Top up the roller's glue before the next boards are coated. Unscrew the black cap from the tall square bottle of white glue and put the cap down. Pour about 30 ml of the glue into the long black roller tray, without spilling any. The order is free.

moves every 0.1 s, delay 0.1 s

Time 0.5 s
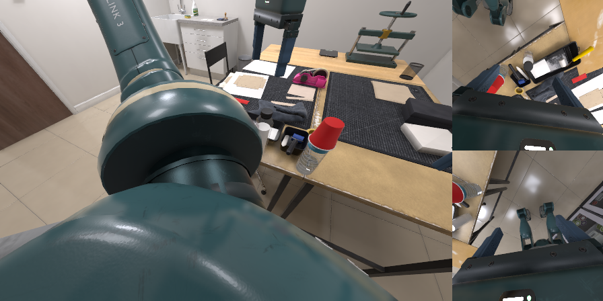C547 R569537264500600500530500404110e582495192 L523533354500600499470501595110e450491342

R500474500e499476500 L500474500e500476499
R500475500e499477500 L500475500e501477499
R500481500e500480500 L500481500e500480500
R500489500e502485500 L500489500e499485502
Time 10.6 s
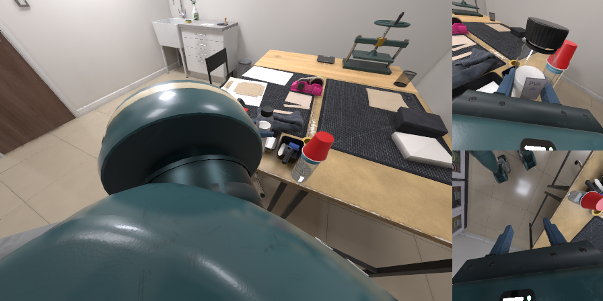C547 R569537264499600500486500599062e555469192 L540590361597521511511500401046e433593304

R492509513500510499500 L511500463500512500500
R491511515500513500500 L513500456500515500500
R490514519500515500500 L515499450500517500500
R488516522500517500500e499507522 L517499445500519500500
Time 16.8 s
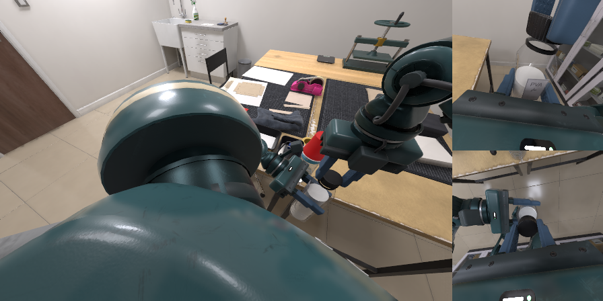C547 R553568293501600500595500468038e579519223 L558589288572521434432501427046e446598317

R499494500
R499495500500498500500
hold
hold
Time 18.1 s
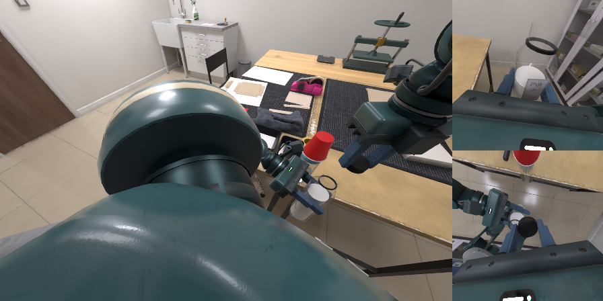C547 R565560297504600507600497491038e579517222 L558589288572521434432500427046e447598317

R545533518512511496500 L494498519504495500500
R543536517512511496500 L491497528506493499500
R541538516513512496500 L489497535508490499500
R540539516513512496500 L487497542510488499500
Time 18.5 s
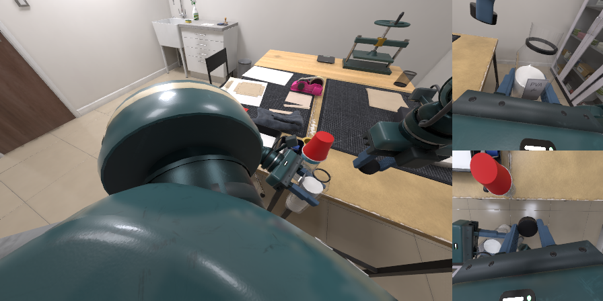C547 R586575305514596523596494471038e584527218 L556589297577524441439505421046e440594316

R539539516513511497500 L486497547511487499500
R539539516513511497500 L486497551511486498500
R539540515513511496500 L486497553511485498500
R537541514513511496500 L486498553511485499500
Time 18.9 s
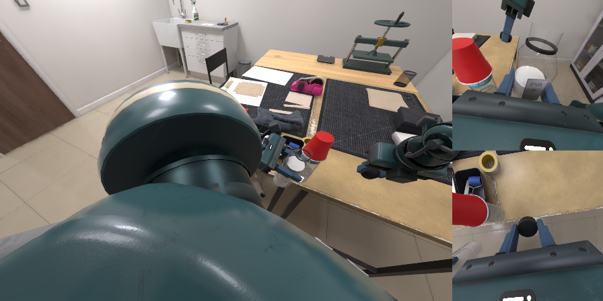C547 R601590311522591535590496457038e585536217 L551588314586530459452518414046e435591314

R534543513512511497500 L487499553512485499500
R527546511511510497500 L488499554512485499500
R520547509510508498500 L489500554512486498500
R512545506508506498500 L489500555512486498500
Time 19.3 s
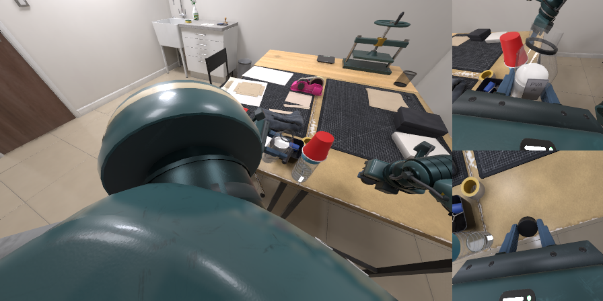C547 R615608315532583545582499443038e583548219 L546587336593533483472533410046e431589310

R506541504506504499500 L490500554512485499500
R502535502504503500500 L490501554512485499500
R500529501503502500500 L491502554512485499500
R500522500502501500500 L492503554512485499500
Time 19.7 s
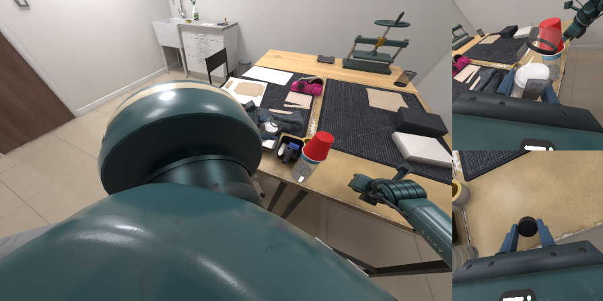C547 R619626317537578550578504437038e577561222 L542588362595531511494550414046e434591310

R499515500502501500500 L493502554512486499500
R500508500 L493503554512486499500
L494503553511486499500
L496504550511486499500
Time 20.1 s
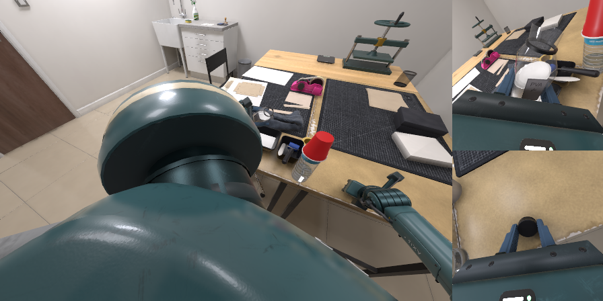C547 R619632317538577552577505436038e575563223 L539589385590525535512564424046e440595313

L497504546511487499500
L497503540509489499500
L498502534508491499500
L499502528506493500500
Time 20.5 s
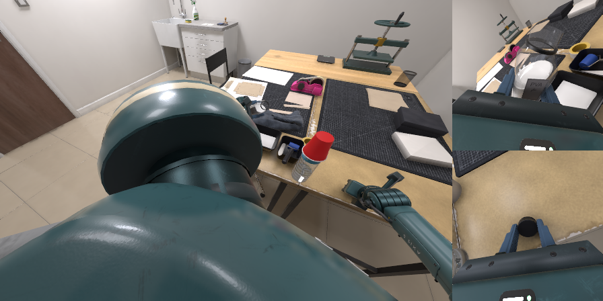C547 R619632317538577552577505436038e575563223 L538591403583517553525573436046e447598317

L499502521505494500500
L500500512
L500500504
hold
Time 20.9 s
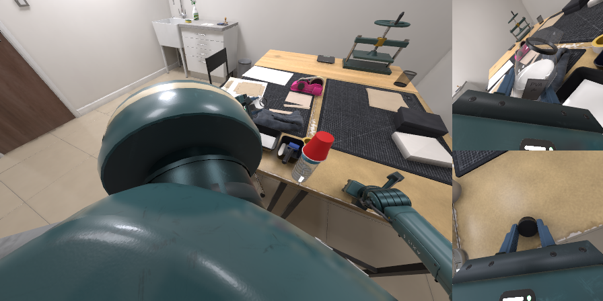C547 R619632317538577552577505436038e575563223 L538592411579514559530576442046e450599319

hold
hold
L500499499501500500500
hold
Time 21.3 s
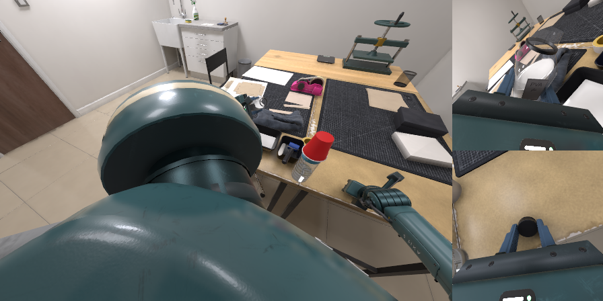C547 R619632317538577552577505436038e575563223 L538592411579514559530576442046e450599319

hold
hold
hold
hold
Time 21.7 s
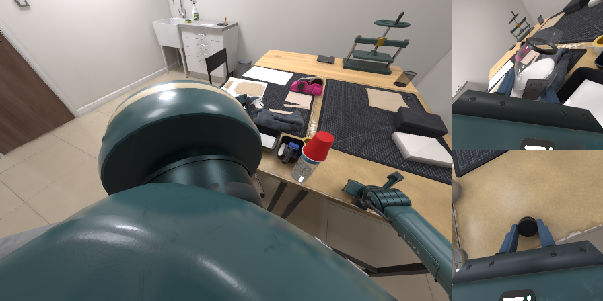C547 R619632317538577552577505436038e575563223 L538592411579513560530576443046e450599319

hold
hold
hold
hold
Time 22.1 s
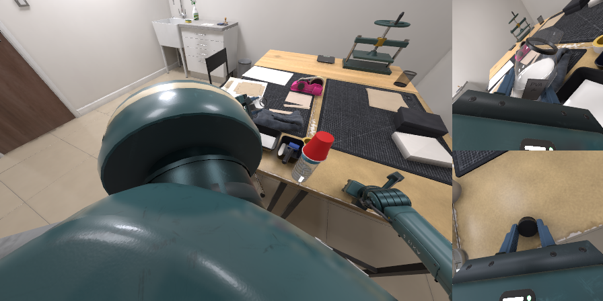C547 R619632317538577552577505436038e575563223 L538592411579513559530576443046e450599319

hold
hold
hold
hold
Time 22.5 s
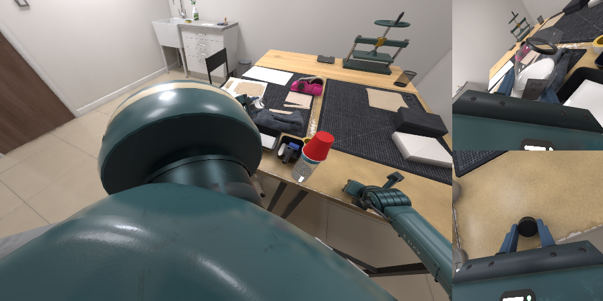C547 R619632317538577552577505436038e575563223 L538592411579513559530576443046e450599319

hold
hold
hold
hold
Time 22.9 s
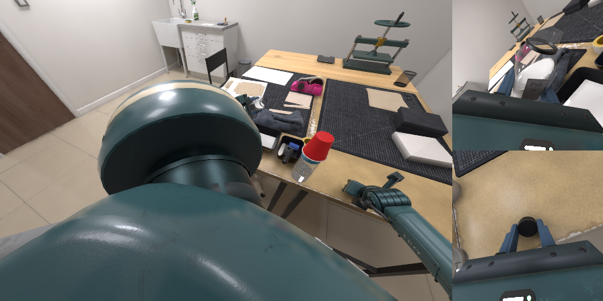C547 R619632317538577552577505436038e575563223 L538592411579513559530576443046e450599319

hold
hold
hold
hold
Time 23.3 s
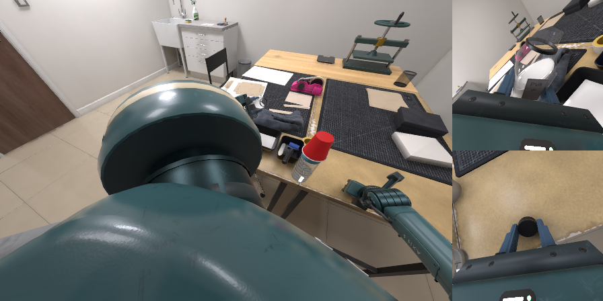C547 R619632317538577552577505436038e575563223 L538592411579513559530576443046e450599319

hold
hold
hold
hold
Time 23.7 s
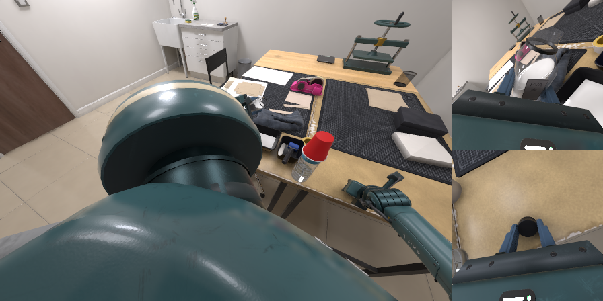C547 R619632317538577552577505436038e575563223 L538592411579513559530576443046e450599319

hold
hold
hold
hold
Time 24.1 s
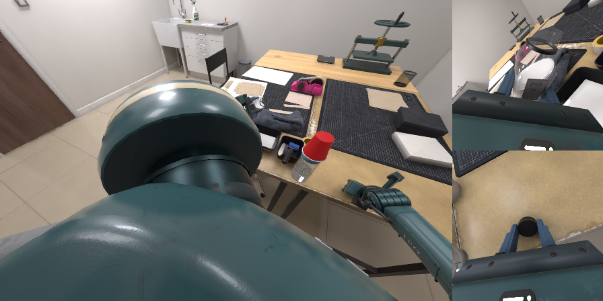C547 R619632317538577552577505436038e575563223 L538592411579513559530576443046e450599319

hold
hold
hold
hold
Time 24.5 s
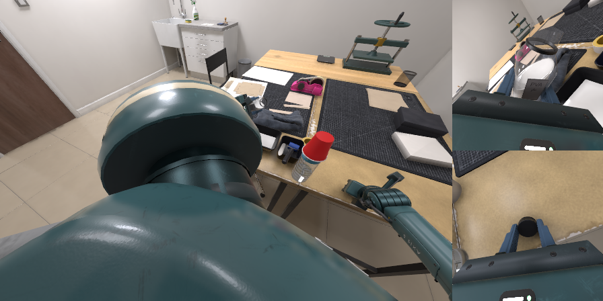C547 R619632317538577552577505436038e575563223 L538592411579513559530576443046e450599319

hold
hold
hold
hold
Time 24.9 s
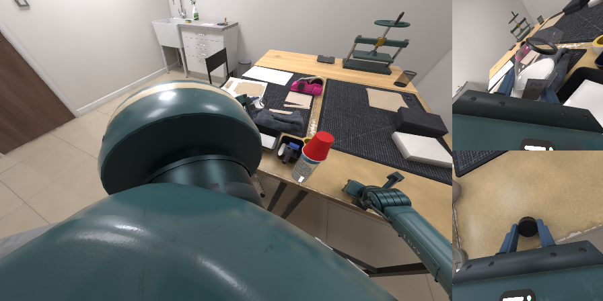C547 R619632317538577552577505436038e575563223 L538592411579513559530576443046e450599319

hold
hold
hold
hold
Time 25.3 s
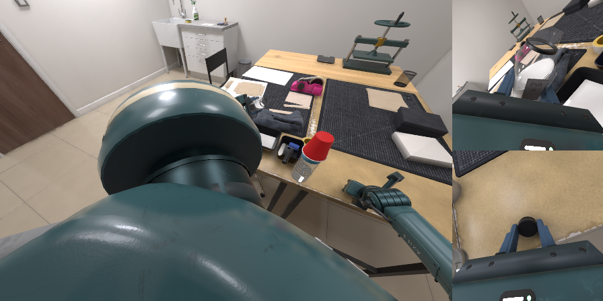C547 R619632317538577552577505436038e575563223 L538592411579513559530576443046e450599319

hold
hold
hold
hold
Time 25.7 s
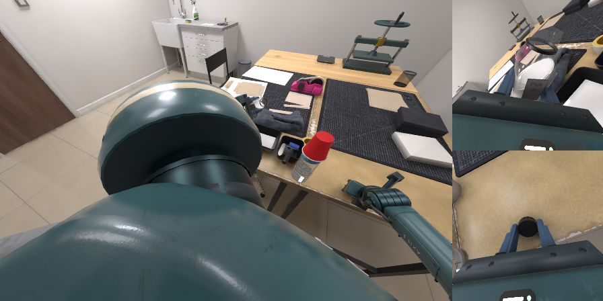C547 R619632317538577552577505436038e575563223 L538592411579513559530576443046e450599319

hold
hold
hold
R500500500500500500516 L499501501504500502500
